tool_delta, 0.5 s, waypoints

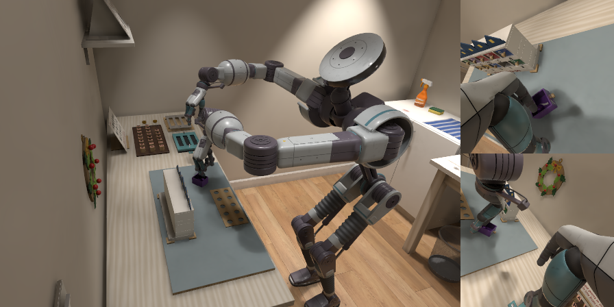R -153 702 1530, -5 100 -6, -60 -8 -80, 36, tips 22 19 153, 21 97 155, 9 55 93. L -69 834 1275, 27 95 14, 48 -26 84, 36, tips 21 -19 153, 21 -97 154, 9 -54 92. Base. Camera 909, 3 51 86, 100 -5 0

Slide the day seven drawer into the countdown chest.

R500500500500500500499t500500500i500500500m500499499 L503494510499500500501t500500500i500500500m500500500 B500500500
